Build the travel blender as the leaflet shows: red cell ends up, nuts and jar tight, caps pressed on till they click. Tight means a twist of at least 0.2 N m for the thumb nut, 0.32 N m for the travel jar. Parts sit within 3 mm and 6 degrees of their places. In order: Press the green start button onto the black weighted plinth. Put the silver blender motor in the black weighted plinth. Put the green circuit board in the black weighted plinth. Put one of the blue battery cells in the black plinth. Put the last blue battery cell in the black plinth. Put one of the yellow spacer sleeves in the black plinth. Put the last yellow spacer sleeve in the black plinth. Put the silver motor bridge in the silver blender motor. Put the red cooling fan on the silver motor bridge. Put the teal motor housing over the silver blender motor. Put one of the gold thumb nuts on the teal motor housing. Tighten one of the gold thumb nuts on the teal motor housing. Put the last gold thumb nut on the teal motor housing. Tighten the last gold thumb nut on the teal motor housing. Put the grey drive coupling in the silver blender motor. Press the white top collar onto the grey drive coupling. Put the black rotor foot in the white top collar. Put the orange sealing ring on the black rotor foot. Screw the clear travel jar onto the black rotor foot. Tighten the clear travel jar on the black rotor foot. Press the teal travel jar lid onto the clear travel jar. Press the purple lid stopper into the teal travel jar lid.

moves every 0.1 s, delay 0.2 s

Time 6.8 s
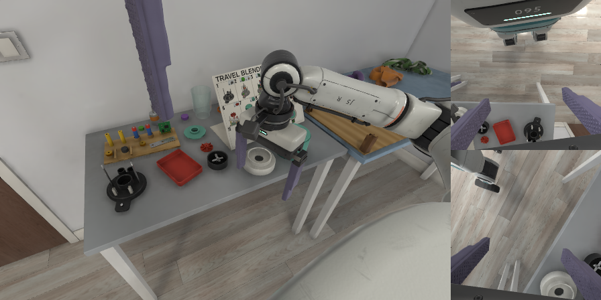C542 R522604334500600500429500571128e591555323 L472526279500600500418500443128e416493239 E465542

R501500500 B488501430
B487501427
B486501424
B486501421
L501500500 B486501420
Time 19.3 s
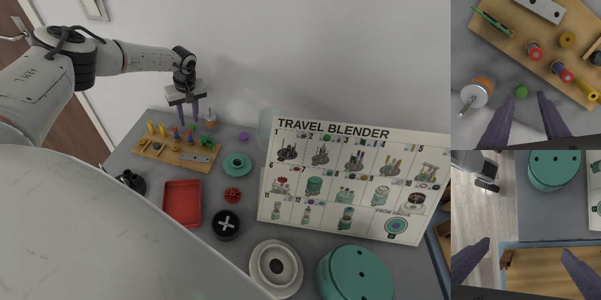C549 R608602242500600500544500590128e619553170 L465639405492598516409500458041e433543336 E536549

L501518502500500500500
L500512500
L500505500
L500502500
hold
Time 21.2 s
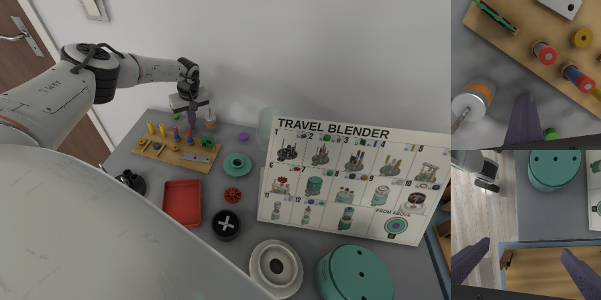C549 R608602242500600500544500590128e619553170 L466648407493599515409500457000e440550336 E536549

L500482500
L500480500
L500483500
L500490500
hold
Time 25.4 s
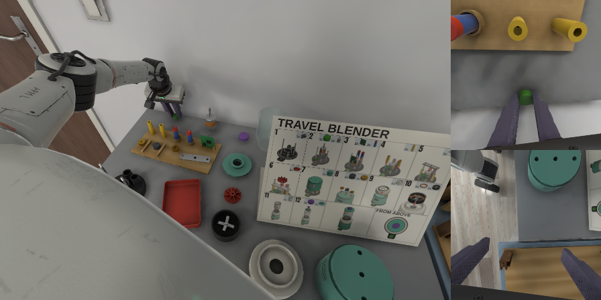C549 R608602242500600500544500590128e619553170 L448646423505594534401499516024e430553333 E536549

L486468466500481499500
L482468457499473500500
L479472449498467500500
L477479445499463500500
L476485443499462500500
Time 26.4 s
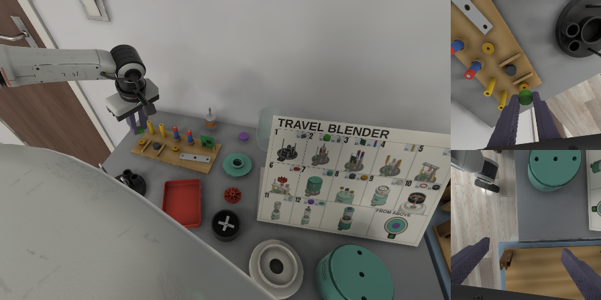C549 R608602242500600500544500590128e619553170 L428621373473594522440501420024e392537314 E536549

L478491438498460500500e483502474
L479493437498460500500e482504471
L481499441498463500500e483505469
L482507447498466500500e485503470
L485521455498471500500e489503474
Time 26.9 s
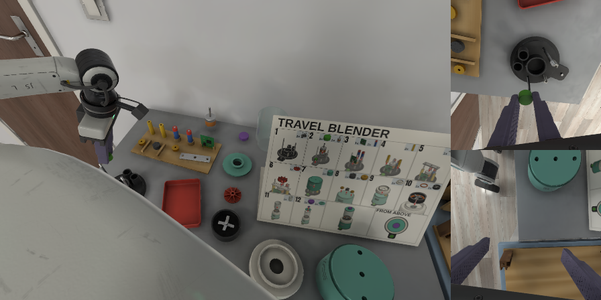C549 R608601242500600500544500590128e619553170 L416615339467594498510501401024e380537299 E536549

L488536462499476500500
L492543472500482500500
L494544481500488500500
L497536490500493500500
L499523496
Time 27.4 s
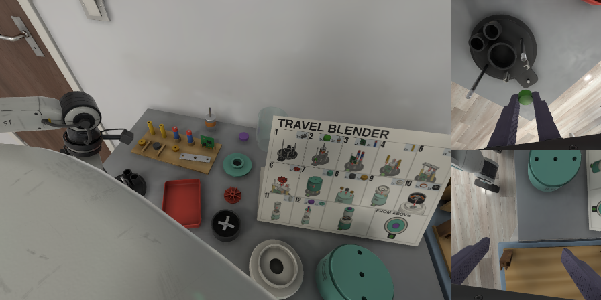C549 R608602242500600500544500590128e619553170 L410632318471594482554500416024e375538287 E536549

L500512499
hold
hold
hold
hold
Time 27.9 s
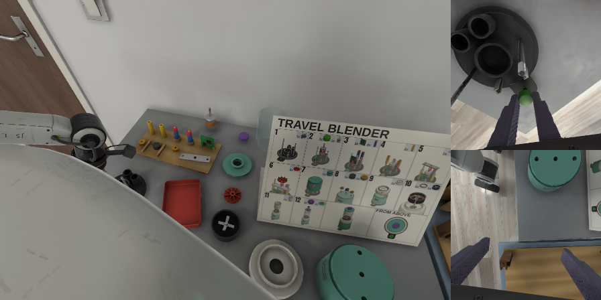C549 R608602242500600500544500590128e619553170 L409642316472594481557500418024e377538292 E536549

hold
L500500501
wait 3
L501502500
L502504499
L501506499
L500506500
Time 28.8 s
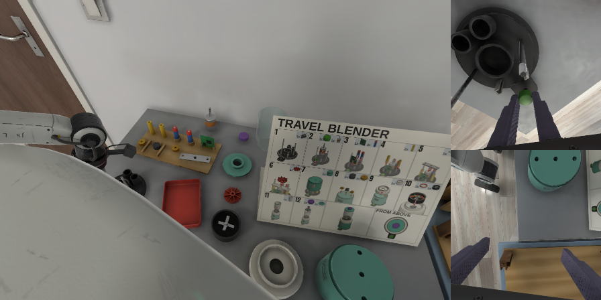C549 R608602242500600500544500590128e619553170 L409642316472594481557500418024e377538292 E536549

L499505500
L500505500e502497506
Le502496505
hold
hold
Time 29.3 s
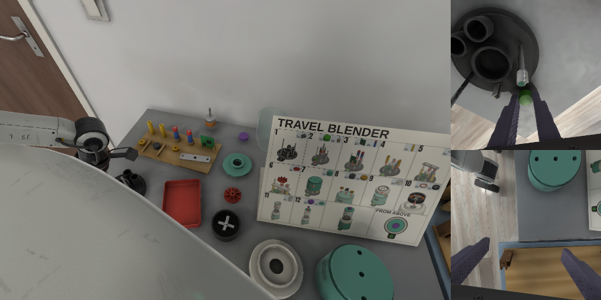C549 R608602242500600500544500590128e619553170 L409645316472594481557500418024e379537295 E536549

L500502500
L500505500
L500506500
L501507500
L501506501
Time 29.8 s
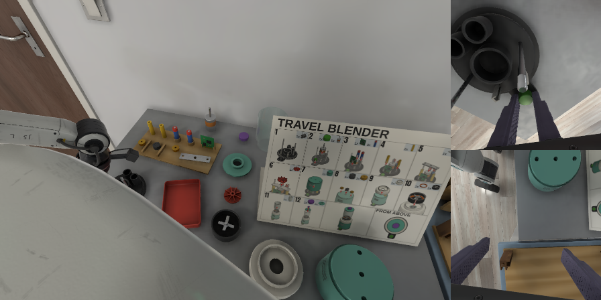C549 R608602242500600500544500590128e618553170 L409646316472594481557500418024e379537296 E536549

hold
L501503501
L501500501
L501497501
L501496500
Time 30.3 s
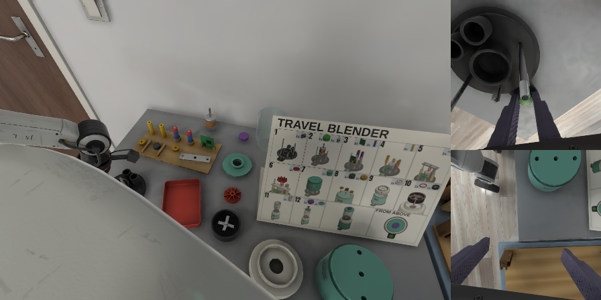C549 R608602242500600500544500590128e618553171 L409646316471594480557500418024e379537297 E536549

hold
hold
hold
L500500501
L500501501500500500515
L500501501500500500509
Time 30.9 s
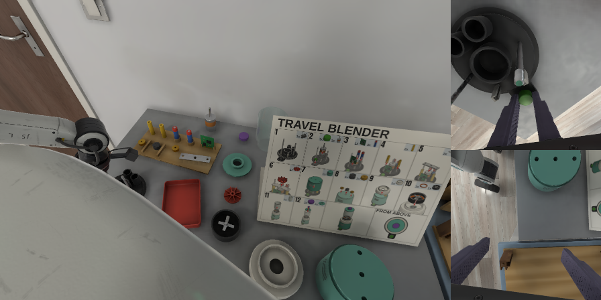C549 R608601242500600500544500590128e619553170 L410645316472594480557500418024e379536295 E536549

hold
L500500500
hold
hold
hold
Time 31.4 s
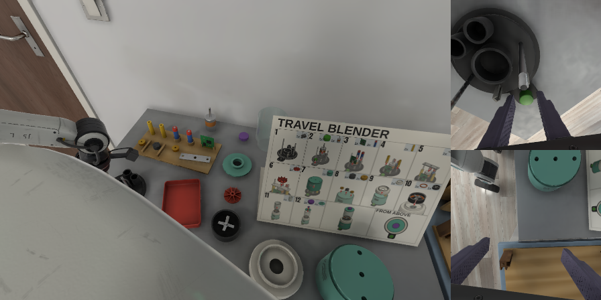C549 R608602242500600500544500590128e619553170 L410645316472594480557500418039e379536296 E536549

hold
hold
hold
L500500499
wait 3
L499492500
L500482500501500500500
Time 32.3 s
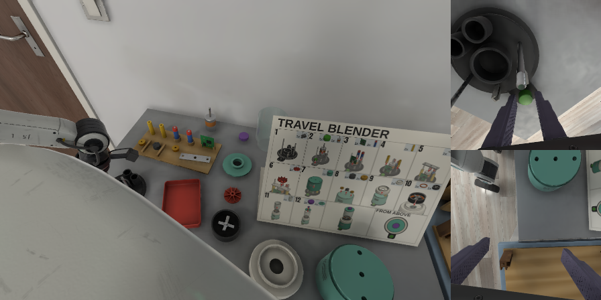C549 R608602242500600500544500590128e619553170 L410645316472594480557500418033e379536296 E536549

L501470501
L502460503500499500505
L510455511501497498500e495503486
L519456522503495496504e499506498
L528465533504493495500e506506515
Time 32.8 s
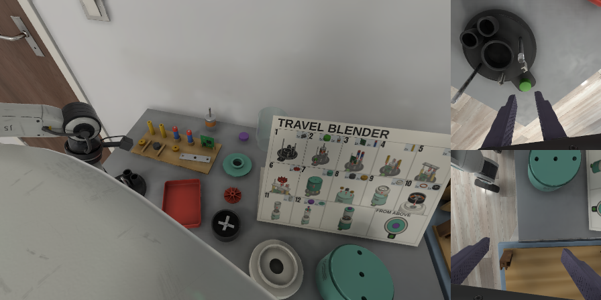C549 R608602242500600500544500590128e619553170 L410632317473594481558500418033e375535288 E536549

L535476541505491494507
L539487546506490493500
L541496547507489493506
L542501548508489492500
L541503549508490492503
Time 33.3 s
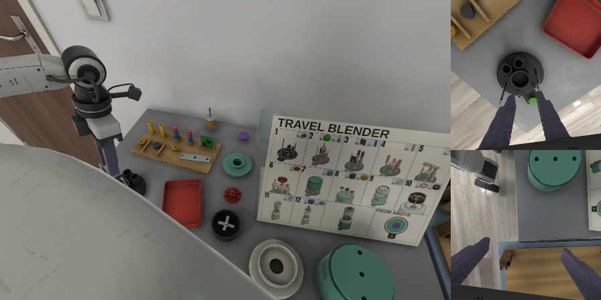C549 R608601242500600500544500590128e619553170 L426616335485598487569500428037e379537296 E536549

L540504549509490493500
L541504549510489494503
L540504549510489494500
L540504550510490494503e528498526
L540504551510490494500e530497526
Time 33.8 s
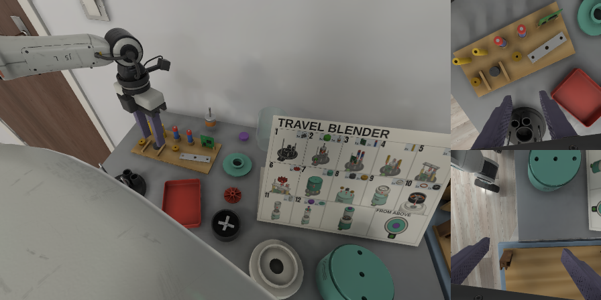C549 R608601242500600500544500590128e619553170 L449617362500600500583500444049e393536315 E536549

L539503550511489495503e533499523
L538503550511489496500e535502521
L538503549511490496500e538503520
L534503545511491496500
L529503538509492497503
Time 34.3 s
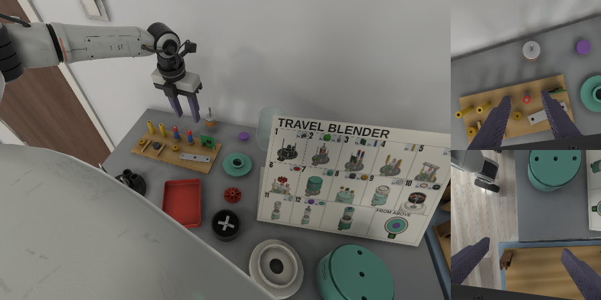C549 R608601242500600500544500590128e619553170 L471619390508598518592500462055e411536329 E536549

L520502527507494498500
L512501517505496499500
L504501508
hold
L499500501
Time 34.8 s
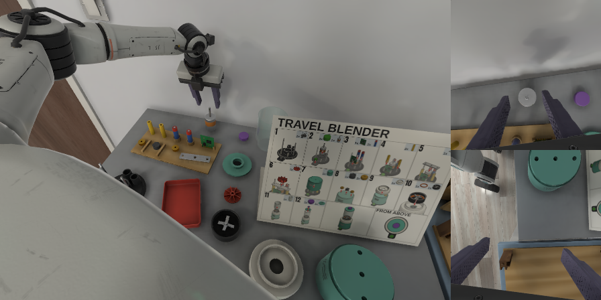C549 R608601242500600500544500590128e619553170 L485620407509594532597500475058e427538335 E536549

hold
L499501500
L500506500
L500513500500501500500
L500522500
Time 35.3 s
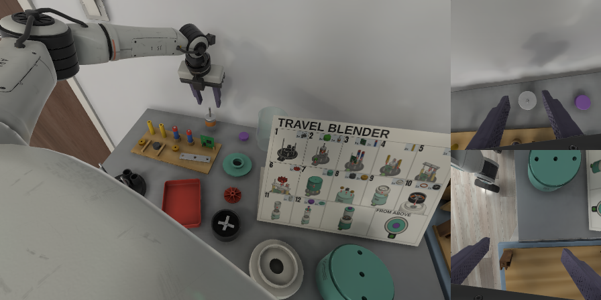C549 R608601242500600500544500590128e619553170 L485620408509594533597500475058e427538335 E536549

L500528500
L500529500
L500526500
L500519500
L500511500
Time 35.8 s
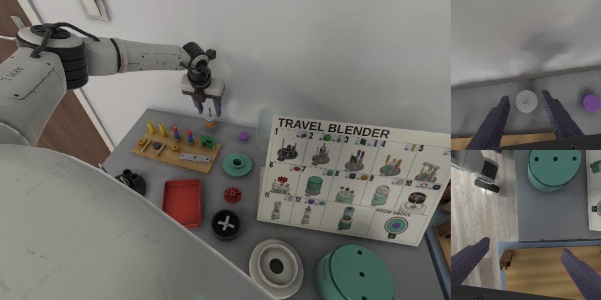C549 R608601242500600500544500590128e619553170 L485632408509594533597500474058e430543335 E536549

L500506500
hold
L500501501
L500500501500500500460
L500500500500500500460
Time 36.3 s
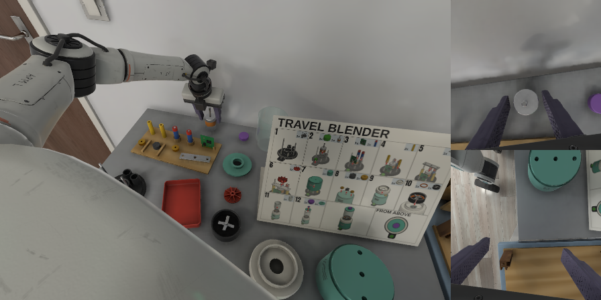C549 R608601242500600500544500590128e619553170 L485639408509594533597500474058e432546335 E536549

L500500499500500500460
hold
hold
L500500501500500500460
L500500501500500500490
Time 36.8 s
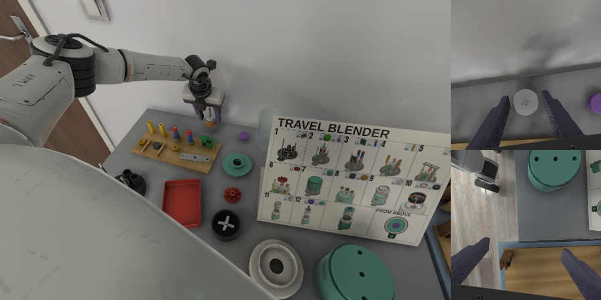C549 R608601242500600500544500590128e619553170 L485639408509594533597500474052e432546335 E536549

L500500500500500500490
L500500500500500500490
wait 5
L499491499
L497482497500499500500
L490470490501495500500
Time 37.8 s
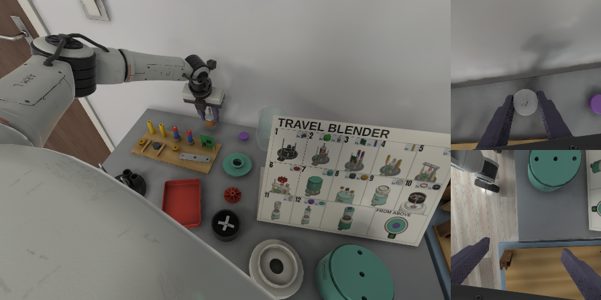C549 R608601242500600500544500590128e619553170 L485639408509594533597500474041e432546335 E536549

L481462479500491500500e467478492
L474459471500488500500e460477487
L470463466500486500500e460484484
L465476461499484500500e460492480
L461490457499482500500e461497477
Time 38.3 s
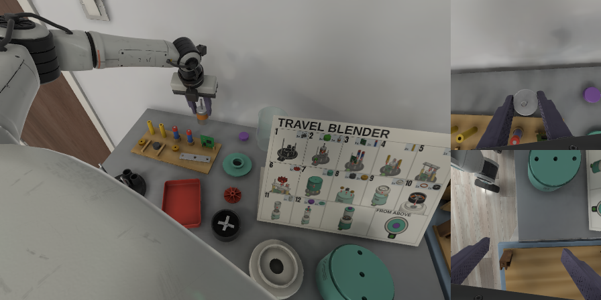C549 R608601242500600500544500590128e619553170 L478622400505594535599500486041e418538332 E536549

L458498454499481500500e463500475
L457502453499480500500
L458505453499480500500
L458507452499481500500
L458507452499481500500
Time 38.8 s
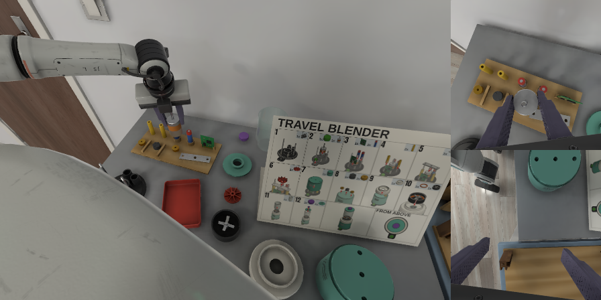C549 R608602242500600500544500590128e619553170 L456617376493594534598500520041e396536318 E536549

L458507452499480501500
L458507453499480501500e477501463
L460507454499481500500e478503458
L465507459499484500500e483500463
L473507468499487501500e488497472
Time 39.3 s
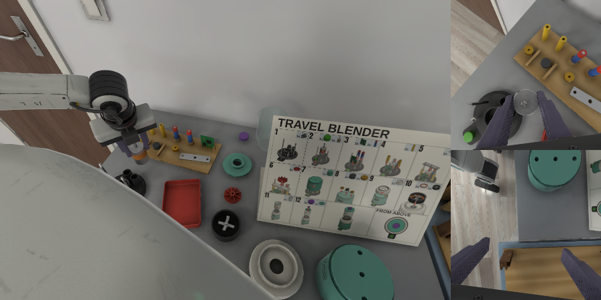C549 R608601242500600500544500590128e619553170 L433620350481594529584500555041e381536299 E536549

L483510481499492501500e495499486
L493511492500497500500
L498507497500499500500
hold
hold
